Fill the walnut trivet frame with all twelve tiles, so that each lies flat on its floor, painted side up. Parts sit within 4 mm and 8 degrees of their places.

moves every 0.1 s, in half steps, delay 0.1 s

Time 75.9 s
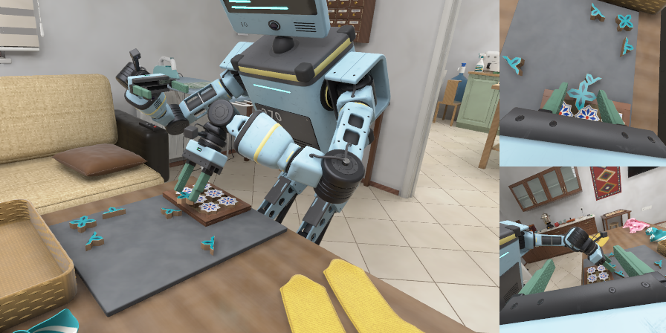C521 R447540497570507429428506430110e431583594 L469594449459585465435500576055e557572435

L553506540e521484485
L531510523e512498495
L513512512
L505508506
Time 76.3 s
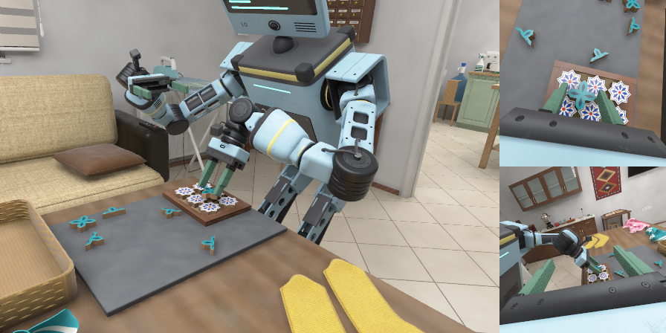C521 R447540497570507429428506430110e431583594 L481596458461585465433500575055e562569432

hold
hold
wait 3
L500504500
L500510500500498500500
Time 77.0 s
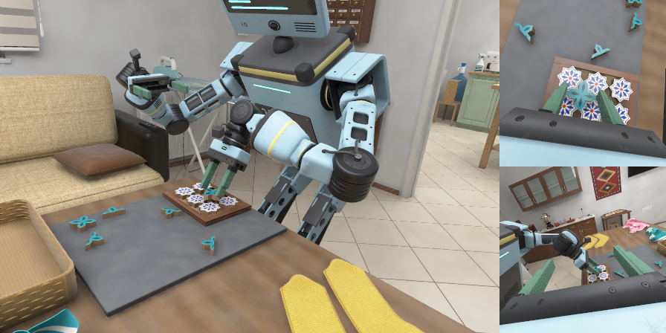C521 R447540497570507429428506430110e431583594 L481596458461585465433500575055e562569432

L500514500
L500514500
L500514500
L500512500
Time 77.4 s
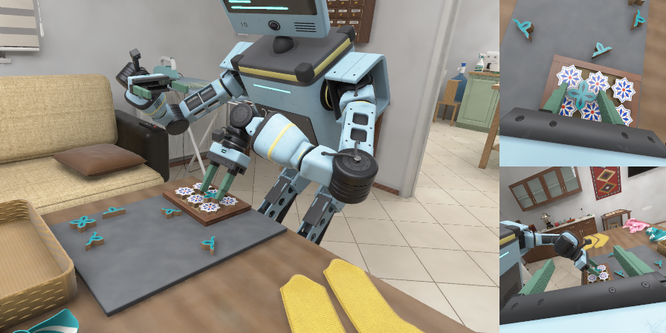C521 R447540497570507429428506430110e431583594 L481599458461585465433500574055e562570433

L500508500
hold
hold
hold
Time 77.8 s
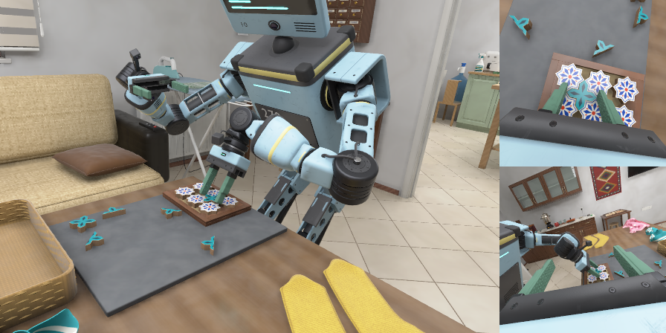C521 R447540497570507429428506430110e431583594 L481601458461585465433500574055e563571433

L500500500500500500509
hold
hold
hold
L500494500
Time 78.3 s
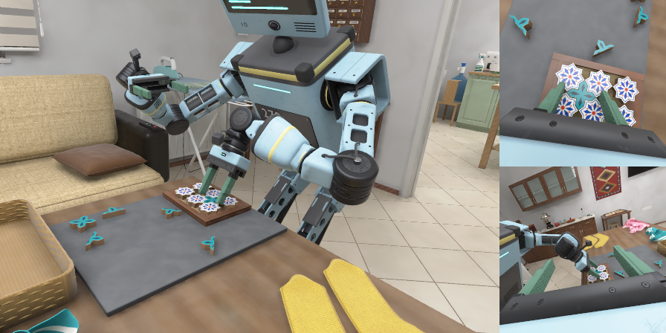C521 R447540497570507429428506430110e431583594 L481601458461585465433500574064e563571433

L498482499
L483476493499504502500
L454482478499510504500
L426492466499516504500
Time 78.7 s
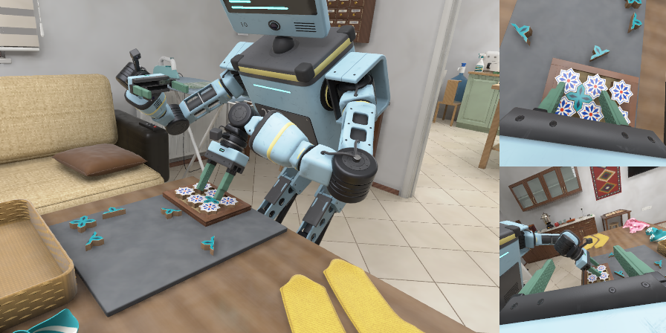C521 R447540497570507429428506430110e431583594 L478597457460585465434500575064e562570432

L412498460497518503500
L406500458496520505500
L404500458496522507500
L405500456498522508500e458484509
